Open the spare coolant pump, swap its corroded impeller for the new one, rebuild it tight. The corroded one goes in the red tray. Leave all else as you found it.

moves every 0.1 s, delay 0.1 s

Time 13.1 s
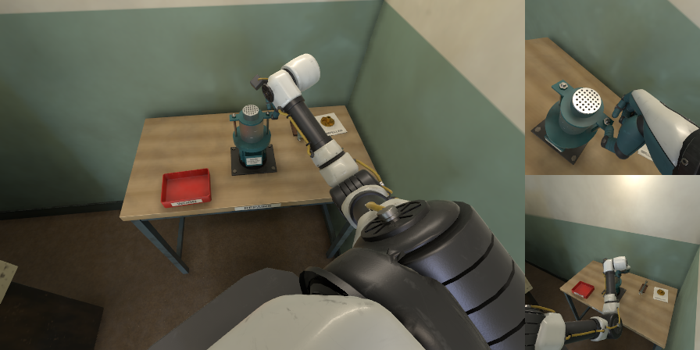C554 R511631404490599497472500596007t518531606i518563608m506543574r490540566l478539560e557613315 E464554

R477498487
R474497500
R481499509
R505498514
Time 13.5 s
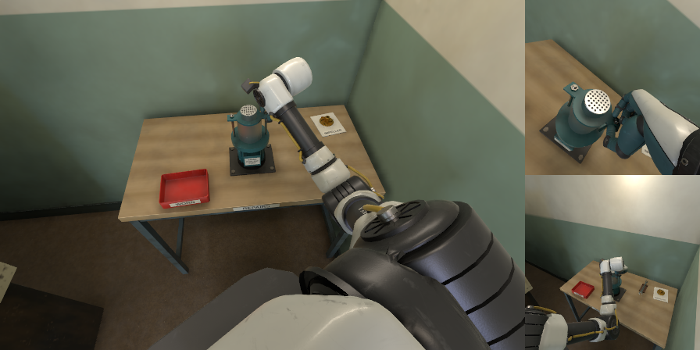C554 R504631403490599497472500596007t517531607i518563608m506543574r490540566l478539560e548615315 E464554

R523499511t500499500
R525498498
R517499488t496503498
R494499483
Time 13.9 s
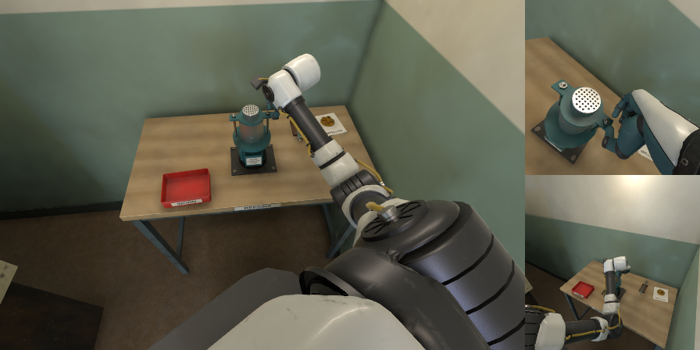C554 R511631404490599497472500596008t518530607i518563608m506543574r490540566l478539560e557613315 E464554

R477498487
R474497499
R482498509
R505498514
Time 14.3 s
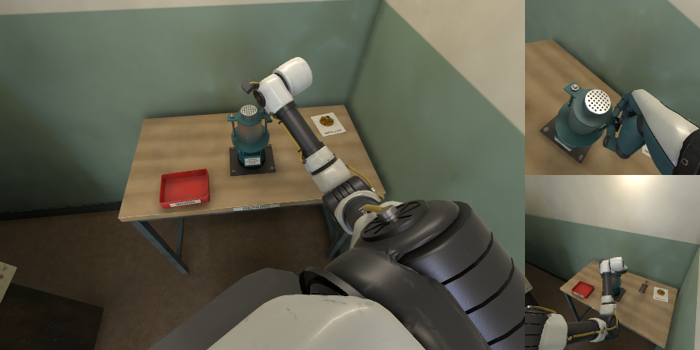C554 R504630403490599497472500596007t517531606i518563608m506543574r490540566l478539560e548615315 E464554

R523499511
R525499498
R516499488
R493499483
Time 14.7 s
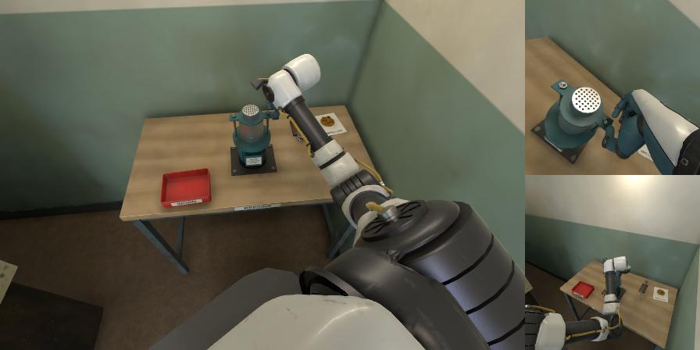C554 R511631404490599497472500596007t518531606i518563608m506543574r490540566l478539560e557613315 E464554

R477498487
R474497499
R482498510
R505498514
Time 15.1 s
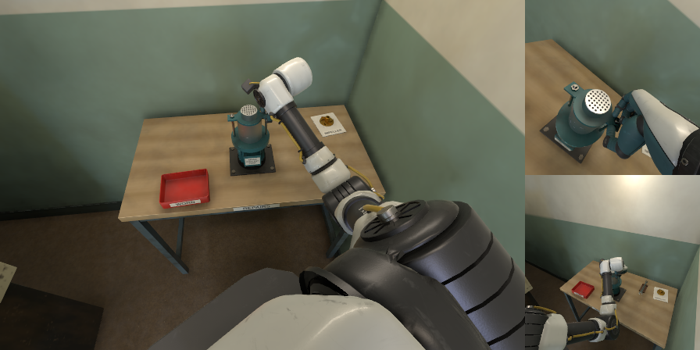C554 R504631403490599497472500596007t517531606i518563608m506543574r490540566l478539560e548615315 E464554

R523498511
R526498498
R518499488
R496500484t495502499
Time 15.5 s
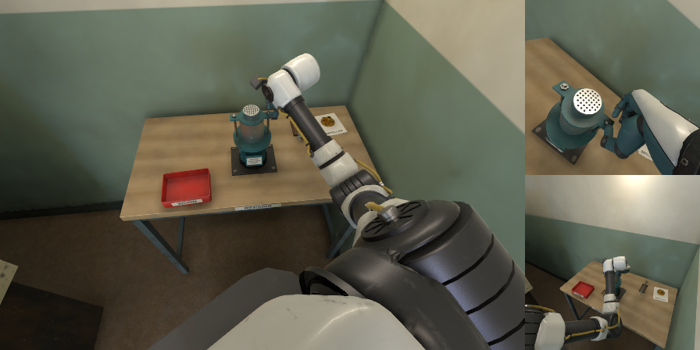C554 R511631404490599497472500596007t518531606i518563608m506543574r490540566l478539560e557613315 E464554

R477498487t499500500
R474497499
R482498509
R505498514
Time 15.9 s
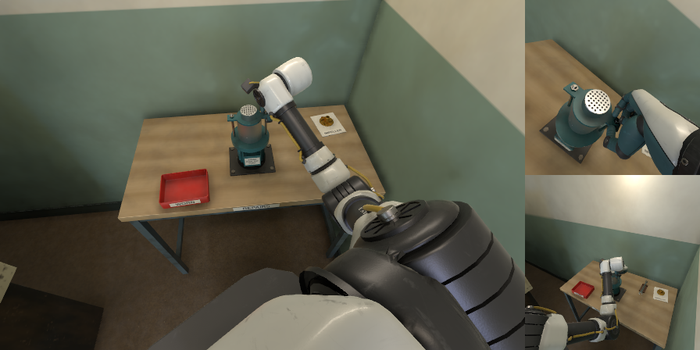C554 R504631403490599497472500596007t517531606i518563608m506543574r490540566l478539560e548615315 E464554

R523498511
R525498498
R517498488
R494499483
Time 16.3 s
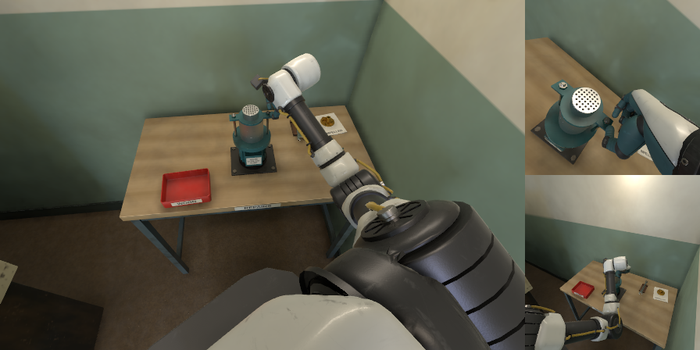C554 R511631404490599497472500596008t518530607i518563608m506543574r490540566l478539560e557613315 E464554

R477498487
R474498500
R482498510
R505498514
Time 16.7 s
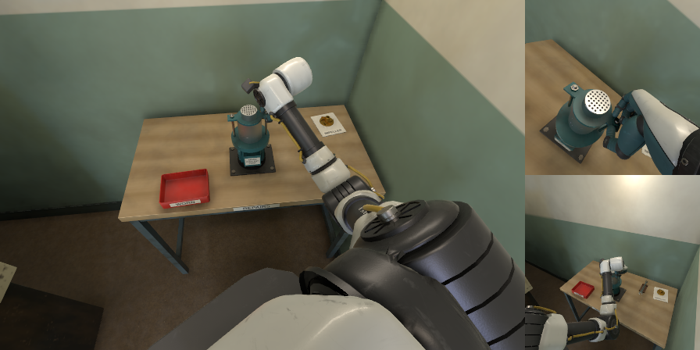C554 R504630403490599497472500596008t517531606i518563608m506543574r490540566l478539560e548615315 E464554

R523498510
R525498498
R516498488
R494499483t498501499
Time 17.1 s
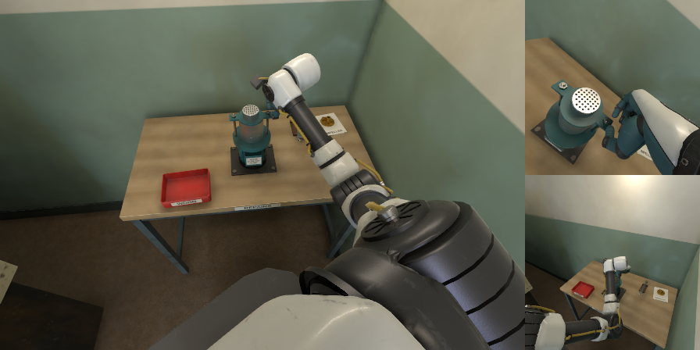C554 R511630404490599497472500596008t518530607i518563608m506543574r490540566l478539560e557612315 E464554

R477498487t500501500
R474497500
R482498509
R505498514
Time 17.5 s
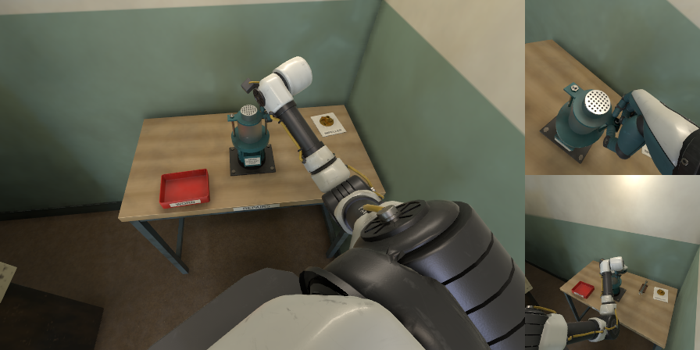C554 R504630403490599497472500596007t517531606i518563608m506543574r490540566l478539560e548615315 E464554

R524499512
R531498505
R528498501
R514498498
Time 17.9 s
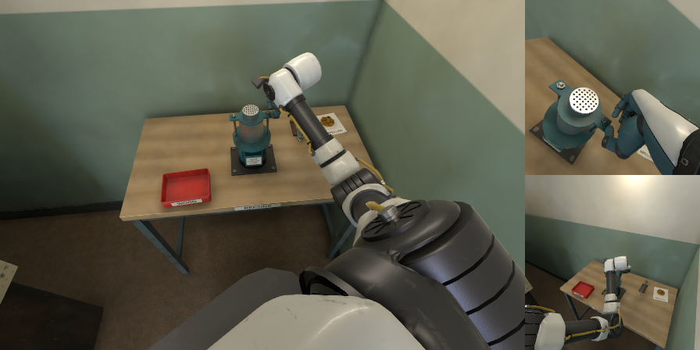C554 R513630406490599497472500596007t518531607i518563608m506543574r490540566l478539560e557611317 E464554

hold
R498497497
R498498498
hold
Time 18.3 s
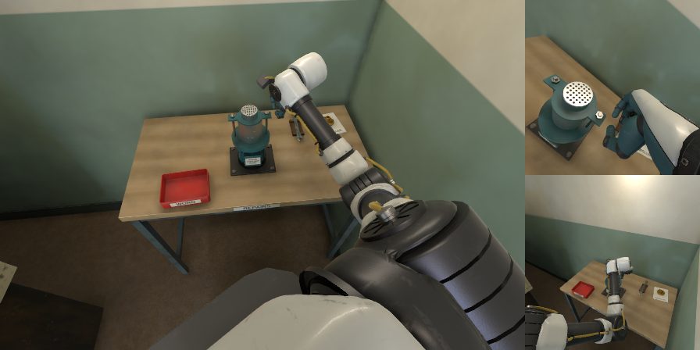C554 R514630405490599497472500596007t518531607i518563608m506543574r490540566l478539560e559611316 E464554

hold
hold
hold
R494498492
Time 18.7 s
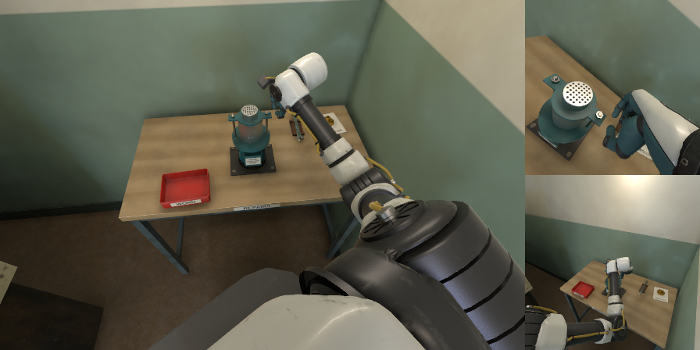C554 R514630406490599497472500596007t518531607i518563608m506543574r490540566l478539560e559611316 E464554

R488498485
R478498483
R472498488
R475498501
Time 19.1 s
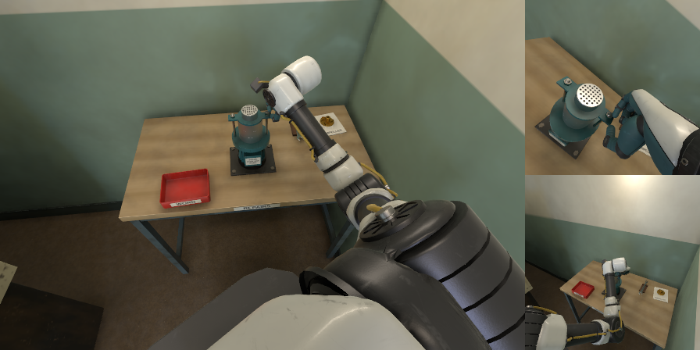C554 R508630401490600498472499596009t518531607i517567609m506543574r490540566l478539560e554614314 E464554

R482500509
R505499515
R522499511
R525498498
